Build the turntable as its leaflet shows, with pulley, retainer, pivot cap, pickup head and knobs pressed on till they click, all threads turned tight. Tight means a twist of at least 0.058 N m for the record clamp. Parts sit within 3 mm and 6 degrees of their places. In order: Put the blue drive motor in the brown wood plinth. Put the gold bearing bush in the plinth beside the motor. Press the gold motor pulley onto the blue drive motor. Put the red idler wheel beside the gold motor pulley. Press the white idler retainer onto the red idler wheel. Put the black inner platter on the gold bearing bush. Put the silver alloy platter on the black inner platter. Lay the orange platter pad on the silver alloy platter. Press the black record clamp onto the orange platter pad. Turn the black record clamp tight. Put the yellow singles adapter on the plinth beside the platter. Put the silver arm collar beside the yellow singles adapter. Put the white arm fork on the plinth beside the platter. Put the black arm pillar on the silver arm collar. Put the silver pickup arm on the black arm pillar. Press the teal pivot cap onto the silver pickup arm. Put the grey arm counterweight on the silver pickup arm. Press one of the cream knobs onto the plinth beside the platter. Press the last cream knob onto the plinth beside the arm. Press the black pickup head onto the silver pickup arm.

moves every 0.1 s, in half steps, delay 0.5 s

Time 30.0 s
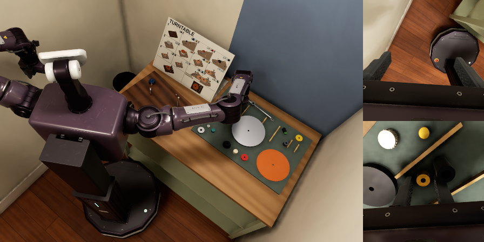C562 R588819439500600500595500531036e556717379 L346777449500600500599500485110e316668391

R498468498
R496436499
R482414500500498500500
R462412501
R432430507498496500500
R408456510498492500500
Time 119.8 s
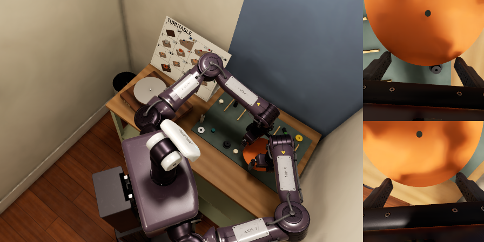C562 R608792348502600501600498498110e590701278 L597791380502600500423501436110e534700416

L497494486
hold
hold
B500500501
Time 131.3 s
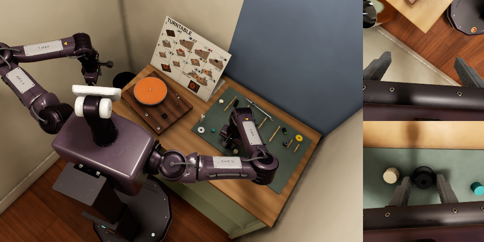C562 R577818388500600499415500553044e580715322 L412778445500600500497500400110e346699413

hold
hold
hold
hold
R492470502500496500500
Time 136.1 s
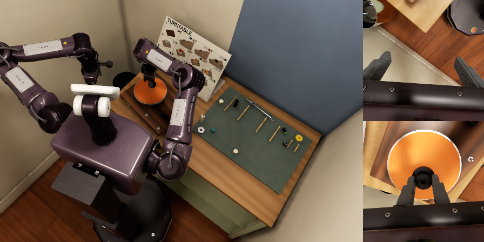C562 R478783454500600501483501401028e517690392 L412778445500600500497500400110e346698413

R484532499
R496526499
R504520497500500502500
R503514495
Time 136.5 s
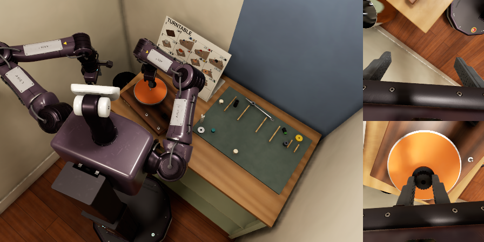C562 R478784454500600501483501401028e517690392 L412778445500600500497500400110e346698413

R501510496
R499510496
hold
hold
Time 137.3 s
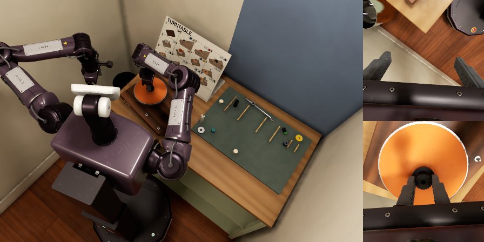C562 R475793454500600499483499401028e513696394 L412778445500600500497500400110e346698413

R502516498
R501512496
R501504496500508500500
R501502496500542500500
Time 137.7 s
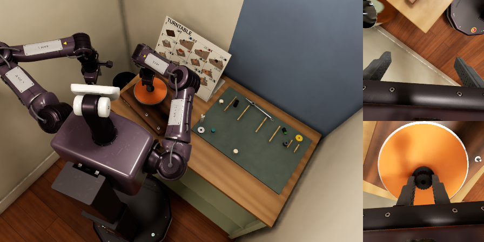C562 R475793454500600500483500401028e513696394 L412778445500600500497500400110e346698413

R501502496500580500500
R501502496500600500500
R501502496500604500500
R499502496500602500500
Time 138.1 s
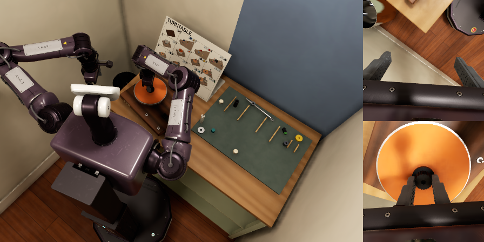C562 R475795454500600500483500402028e513698395 L412778445500600500497500400110e346698413

R499502494500602500500e497520505
R499502494500602500500e496504501
R499502494500602500500e492502502
R499502494500602500500e498504500
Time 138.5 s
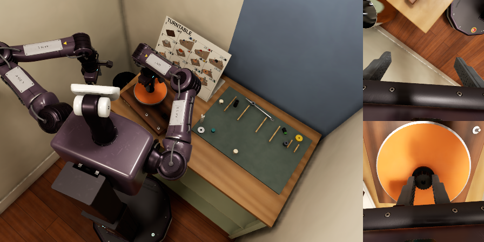C562 R475795455500600500430500428028e515702395 L412778445500600500497500400110e347698413

R499502494500604502500e496506503
R497502494500604502500e496500501
R497502494500602500500
R497502494500602502500e494508503
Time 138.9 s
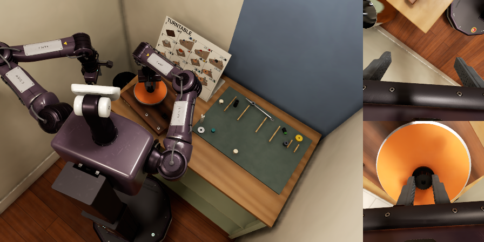C562 R475795455500600500400500497028e516705396 L412778445500600500497500400110e346699413

R497502494500602502500e498502500
R497502496500602502500e496502501
R495502497500604502500e494502501
R495502497500602502500e493508504
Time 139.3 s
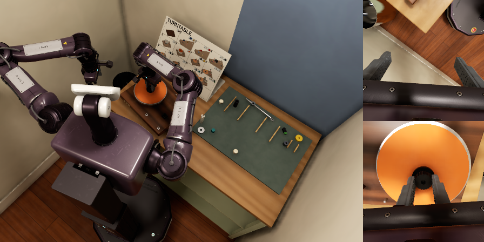C562 R476795455500600500427500568028e517704396 L412778445500600500497500400110e346699413

R495502497500602502500e494510503
R496502499500602502500e494502501
R496502499500602502500e494504501
R498502498502602502500e494506503
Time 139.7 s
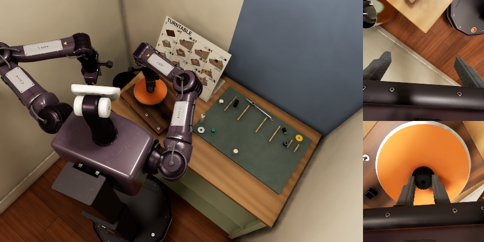C562 R476795454500600500495500600028e517705396 L412778445500600500497500400110e346699413

R498502498502604500500e494502501
R498502498502604500500
R498502498502596500500e498516502
R498500500500560502500
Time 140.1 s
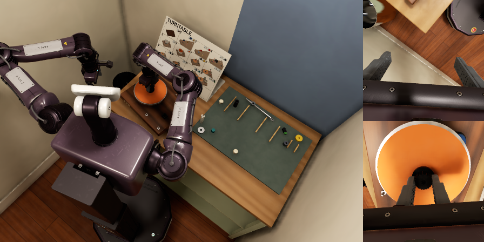C562 R476795454500600500565500576028e516705396 L412778445500600500497500400110e346699413

hold
R498500500502504500500
hold
hold
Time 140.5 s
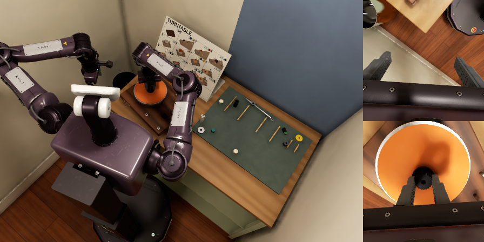C562 R475795454501600500600499509028e517706396 L412778445500600500497500400110e346699413

R502498498500500500500
hold
hold
hold
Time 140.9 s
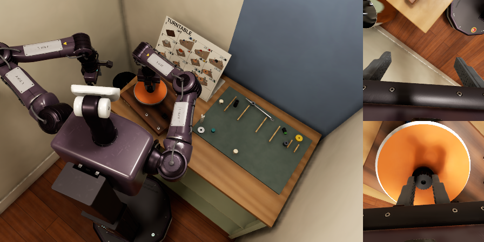C562 R475795454501600500600499491028e516707396 L412778445500600500497500400110e346699413

R501498496
hold
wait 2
R501498496500500500510
R501498496500500500509
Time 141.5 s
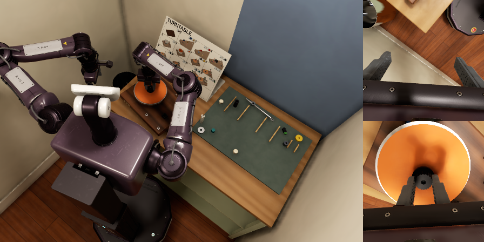C562 R475795454501600500600499491028e517707396 L412778445500600500497500400110e346699413

hold
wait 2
R502500498502472500500e491482498
R500502500502428502500
R500500500500402500500
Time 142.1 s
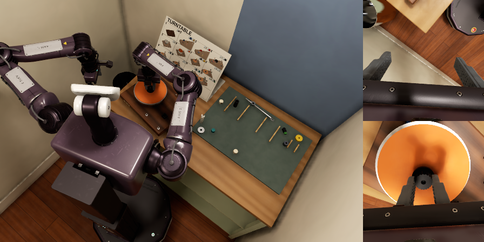C562 R475795454501600500600499491033e517707396 L412778445500600500497500400110e346699413

R500498498500396500500
R502498498500394500500
R504498497500394500500
R501498496500394500500
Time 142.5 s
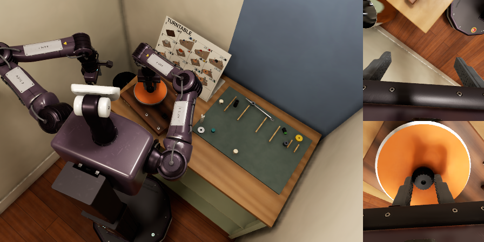C562 R475796454501600501600499507037e517705396 L412778445500600500497500400110e346699413

R501498496500394500500e489490498
R501498496500396500500e496502501
R501500496500396502500e498502500
R502500498500394502500e494502501
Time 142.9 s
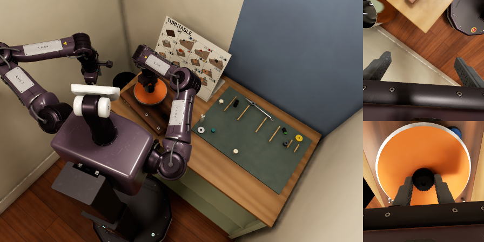C562 R475796455500600500565500576037e514700395 L412778445500600500497500400110e346699413

R502498498502394500500e494502501
R501498496502394500500e494506503
R501498496500394500500e494508503
R501498496500396500500e494508503
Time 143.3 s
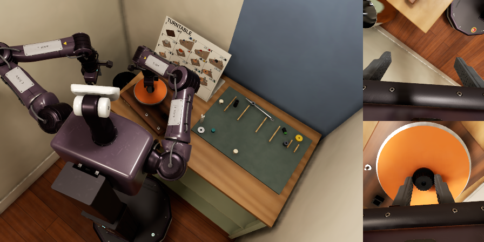C562 R475796454500600500491500600037e513697394 L412778445500600500497500400110e346699413

R499500496500394500500e492504502
R502498498500394500500e490502502
R502498498500394500500e492504502
R502498498500394500500e494504501
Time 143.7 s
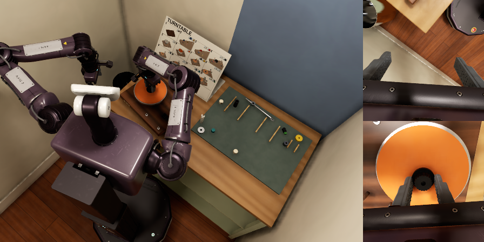C562 R475796454499600500422500562037e513696394 L412778445500600500497500400110e346699413

R501498496500394500500e494504501
R501498496500394502500e496506503
R502500498500396502500e496508503
R504500497500422500500
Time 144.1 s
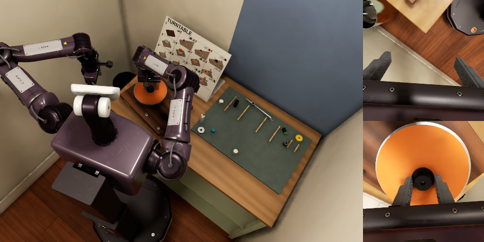C562 R475796454500600499401500487037e512697394 L412778445500600500497500400110e346699413

R501498496500464500500
Re498508502
R502498498502500500488
hold
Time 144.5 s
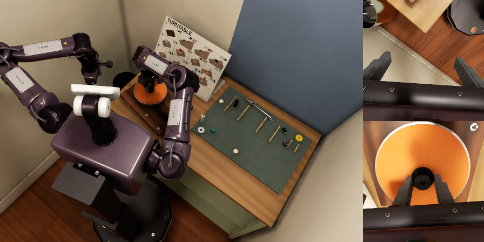C562 R475796454500600499441499419037e512697394 L412778445500600500497500400110e346699413

R504498497500502500500
R501498496
hold
R501498496500528500500
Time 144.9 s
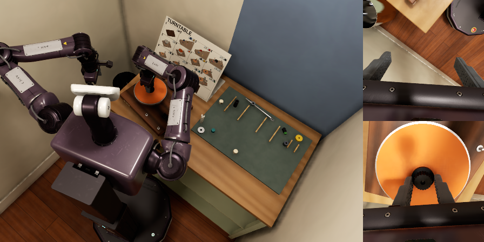C562 R475796454500600499463499407037e512697394 L412778445500600500497500400110e346699413

R501498496500574500500
R501498496500602500500
R501498496500608500500
R501498496500608500500
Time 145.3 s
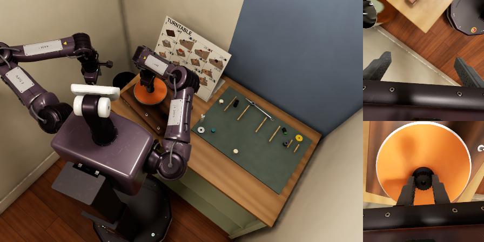C562 R475796454500600500463500407028e513697394 L412778445500600500497500400110e346699413

R499498496500608502500e505520503
R499498496500608502500e498510502
R499498496500610500500e496504501
R499498496500610500500e496504501
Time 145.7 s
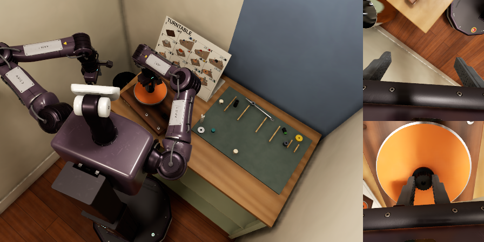C562 R475796455500600499418500442028e515701395 L412778445500600500497500400110e346699413

R499498496500608500500e496504501
R499498496500608500500e496504501
R499498496500610502500e496500501
R499498496500610502500e494500501
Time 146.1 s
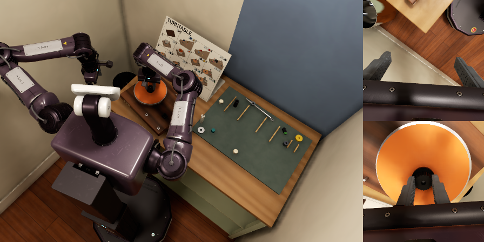C562 R475796455500600500402500521028e517705396 L412778445500600500497500400110e346699413

R499498496500610500500e494504501
R499498496500610500500e494504501
R499498496500608502500e494506503
R499498496500608502500e494506503
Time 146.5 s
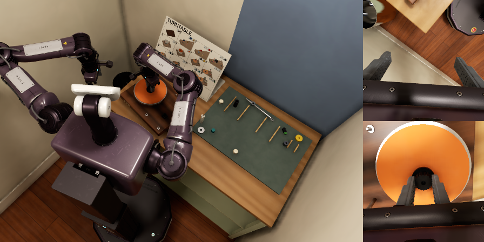C562 R476796455500600500449500586028e517705396 L412778445500600500497500400110e346699413

R500498498500610500500e492504502
R500498498500610500500e490498500
R500498498500608500500e494506501
R500498498500608500500e494504501
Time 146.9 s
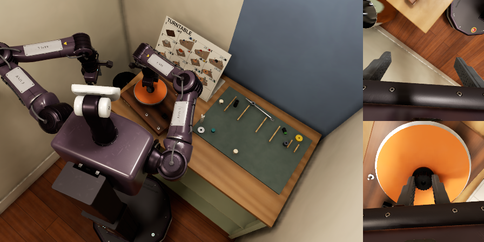C562 R476796454500600501529499596028e517705396 L412778445500600500497500400110e346699413

R500498498500610502500
R500498498502580500500
R500498498502536500500
hold
